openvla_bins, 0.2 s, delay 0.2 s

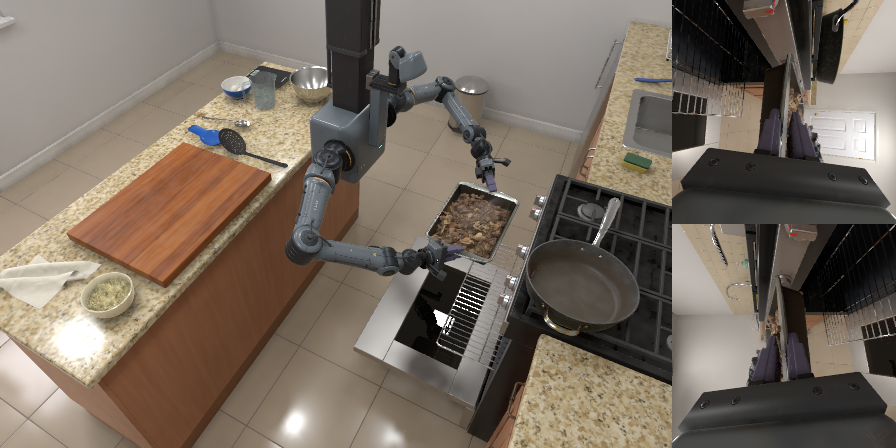R 424 96 1616, 90 -14 42, -8 88 47, 16. L 617 -131 1832, 5 86 -51, -26 -49 -84, 16. Base. Camera 2130, -2 -70 -72

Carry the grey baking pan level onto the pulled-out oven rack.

128 137 137 128 128 128 1 128 136 137 128 128 128 0 128 128 128
